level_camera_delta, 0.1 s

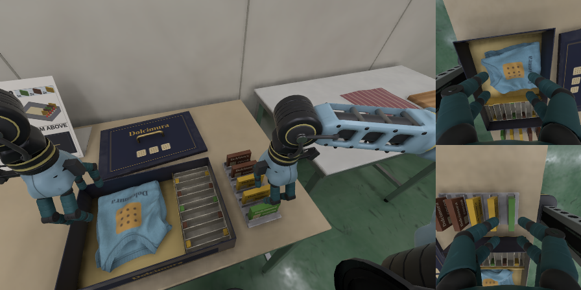R 130 414 240, 0 100 0, 29 0 -96, 29, tips 18 -23 132, 19 23 131, -19 22 131, -19 -23 131. L -287 366 187, 1 100 1, -16 -1 99, 63, tips 19 39 131, 19 -40 131, -19 -40 131, -19 39 131. Base. Head -17 46. Camera 555, 0 72 69, 100 0 0

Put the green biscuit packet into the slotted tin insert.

R487511484500500500501t500500500i500500500m500500500r500500500 L450498491499502501497t500497500i500503500m500504500r500496500 B500500500
